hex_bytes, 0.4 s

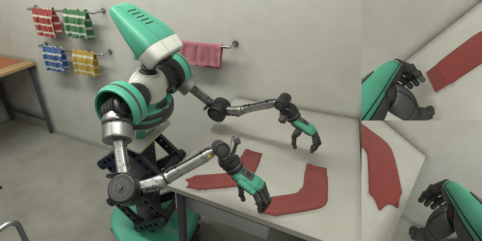R 217 702 660, 6 100 -4, 86 -8 -50, 50, tips 15 15 124, 21 79 126, 4 79 125, -13 80 122, -28 82 110. L 494 695 942, 5 100 -2, -89 5 46, 50, tips 15 -14 124, 21 -79 125, 4 -79 125, -12 -80 122, -27 -82 110. Base. Camera 976, -2 50 87, 100 4 0

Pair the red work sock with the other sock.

A559478D88737E6AB884B8008128008007F18007FF7F28008007F18008007F180090367D9237B97F98069527FE7B280080082680080081180680181080080280D800800800800
